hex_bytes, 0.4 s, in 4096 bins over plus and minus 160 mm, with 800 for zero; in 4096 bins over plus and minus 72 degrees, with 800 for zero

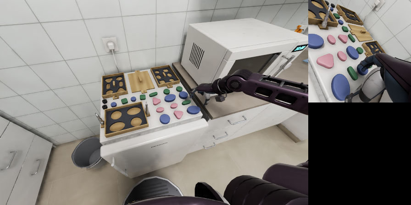R 221 422 371, 0 100 0, -65 0 76, 65, tips 12 0 104, 20 78 106, 5 78 105, -8 34 56, -18 33 50. Base. Camera 516, 0 76 64, 100 0 0

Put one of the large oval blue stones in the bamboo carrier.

81F801A777FC7FE84632B800800800800800800800800800800800800800800800800800800
